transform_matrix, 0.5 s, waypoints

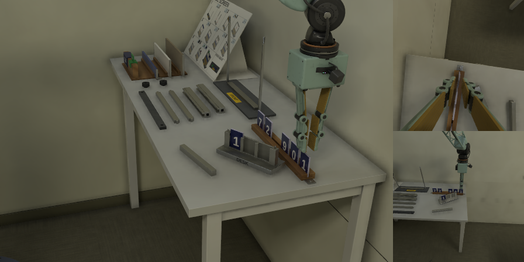R 989 -394 903, 0 0 -100, -100 0 0, 20. Camera 360 -1390 1485, 28 86 -44, 95 -31 0
matrix: 0.000 -1.000 -0.003 0.989 -1.000 0.000 0.005 -0.394 -0.005 0.003 -1.000 0.903; gripper: 0.020

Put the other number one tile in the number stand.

matrix: 0.000 -1.000 0.002 0.989 -1.000 0.000 0.001 -0.394 -0.001 -0.002 -1.000 0.879
